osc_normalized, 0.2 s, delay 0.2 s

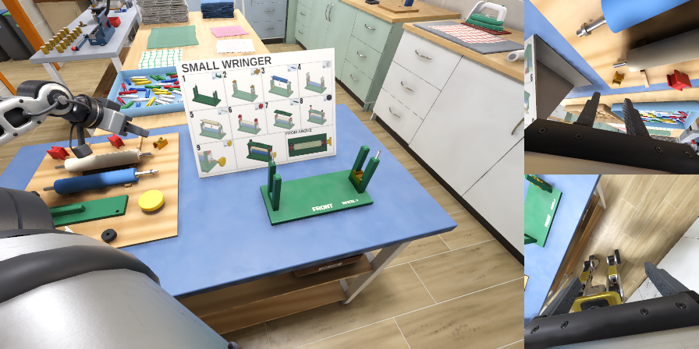R 297 -168 1195, 0 0 -100, 0 -100 0, 110. L 358 599 973, 64 8 -77, -13 99 -1, 40. Base. Head 32 47. Camera 107 42 1345, 58 36 -73, 53 -85 0

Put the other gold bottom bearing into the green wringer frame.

[0.000, 0.000, 0.000, 0.000, 0.000, 0.000, -1.00, 0.018, 0.007, -0.043, -0.007, 0.000, -0.009, 0.28, 0.000, 0.000, 0.000, 0.000, 0.000]
